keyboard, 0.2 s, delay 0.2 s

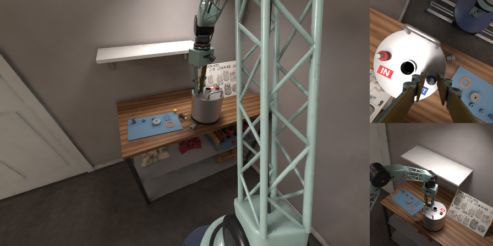R 88 422 811, 0 100 0, -76 0 -65, 36. Camera 658, 0 66 75, 100 0 0

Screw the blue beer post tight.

> q17
